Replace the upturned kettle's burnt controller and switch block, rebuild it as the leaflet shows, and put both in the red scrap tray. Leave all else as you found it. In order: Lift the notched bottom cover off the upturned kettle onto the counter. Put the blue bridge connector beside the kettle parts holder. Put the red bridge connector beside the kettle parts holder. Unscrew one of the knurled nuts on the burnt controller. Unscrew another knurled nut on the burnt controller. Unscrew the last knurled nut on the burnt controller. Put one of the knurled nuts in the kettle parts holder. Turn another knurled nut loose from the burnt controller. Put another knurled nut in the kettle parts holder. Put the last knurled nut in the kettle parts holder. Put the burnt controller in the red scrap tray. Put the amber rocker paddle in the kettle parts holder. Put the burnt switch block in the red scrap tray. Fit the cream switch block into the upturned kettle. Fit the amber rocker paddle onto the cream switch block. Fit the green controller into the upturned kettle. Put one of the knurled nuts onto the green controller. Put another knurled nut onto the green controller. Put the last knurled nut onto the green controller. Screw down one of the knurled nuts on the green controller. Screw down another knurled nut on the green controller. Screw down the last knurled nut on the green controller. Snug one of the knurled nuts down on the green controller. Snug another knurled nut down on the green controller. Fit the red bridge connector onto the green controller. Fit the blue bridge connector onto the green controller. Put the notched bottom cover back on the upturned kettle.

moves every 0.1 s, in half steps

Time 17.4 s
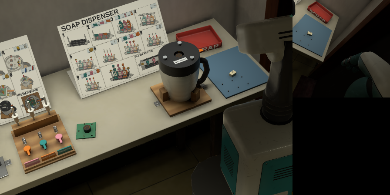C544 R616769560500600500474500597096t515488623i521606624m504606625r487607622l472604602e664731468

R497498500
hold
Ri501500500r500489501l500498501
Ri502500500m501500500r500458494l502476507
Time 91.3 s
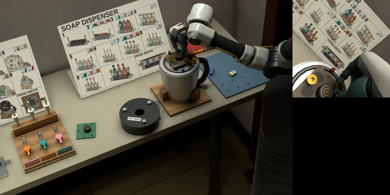C544 R503785605501600499438501579003t515534623i516560625m507544563r490542557l478541552e586774567

R500500497500494500500t505532485i506469484
R500500497500488500500i506468484m500501500r500501499
R500500497501482501500l500500499
R499500499501480501500
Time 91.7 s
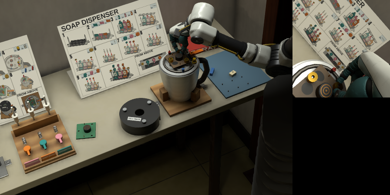C544 R503785605501600499433501574003t515534623i516559625m507545563r490543556l478541551e588774569

R497500497500480500500
R497500497500478500500
R499500496500478500500
R499500496500478500500
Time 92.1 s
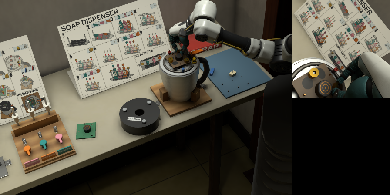C544 R503785606501600500422501563003t518535623i516559625m507545563r490543556l478541551e592772573

R497500497500480500500
R497500497499480501500
R497500494499478501500
R497500494500478500500
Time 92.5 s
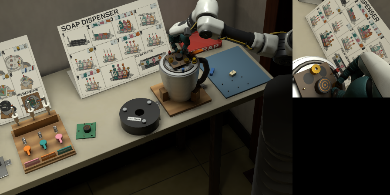C544 R503785606501600500414501551003t520535623i516559625m507545563r490543556l478541551e596770579

R497500494500478500500t499531485i506468483
R497500494499478499500
R497500494497478500500
R497500494499478501500
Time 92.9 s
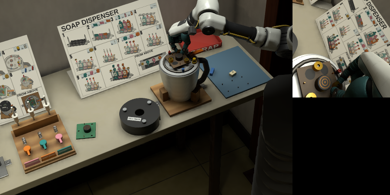C544 R503785606501600500408501538002t521535623i516559625m507545563r490543556l478541551e598766584

R497500494500478500500t496531485
R496500493500478500500
R496500493500478500500
R496500493499478501500t494530485i507468482
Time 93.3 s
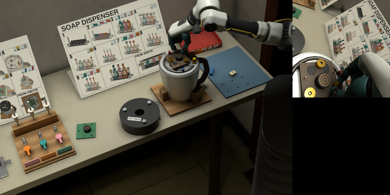C544 R503785606501600501403501525002t522535623i516559625m507545563r490543556l478541551e601763588

R497500494497478500500
R497500494497478500500
R497500492500482500500t493530486
R497500492
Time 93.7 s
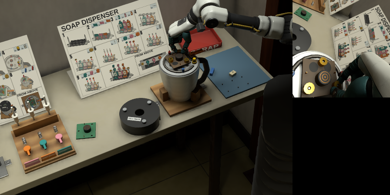C544 R503785606501600501401501514002t522535623i516559625m507545563r490543556l478541551e602760592

hold
Rt492530486i507467482
hold
R497500492497496500500t491530485
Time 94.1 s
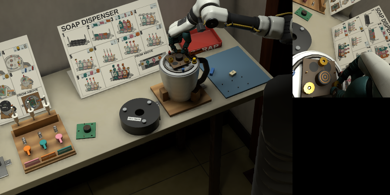C544 R503785606501600501401501513003t521535623i516559625m507545563r490543556l478541551e603760592

R497500492497492500500
R497500492497486500500
R497500492497482500500t491530485i507466481
R497500492497482500500
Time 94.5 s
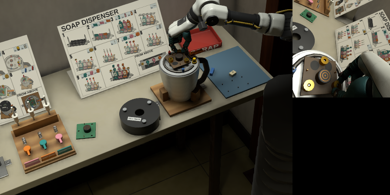C544 R503785607501600501400501505003t517535623i516560625m507545563r490543556l478541551e603758594

hold
hold
R501498487499496499500t511523489i506469483
Rt510510496
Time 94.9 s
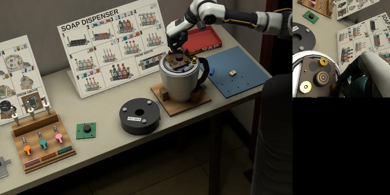C544 R501786607501600501400501502000t508555615i517553623m507546563r490543556l478541551e602757594

hold
Rt510511495i506473484
Rt509512495i506471484
Rm500499499
Rt509510495i506472484m500499500
R508494486t508500501i503483492m500500502r500499502l501499501
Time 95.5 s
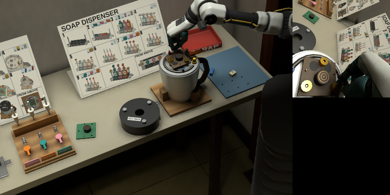C544 R502786607501600501400501502000t508555616i516554624m507546563r490543556l478541551e603757595

R508490486t507482506i501502500m500497505r500499504l501498505
R507486484t505472507i499512502m499499507r500498509l501498508
R506482480t503473506i497513501m499500506
R504482487t506473506i497512501m500500506r500499505
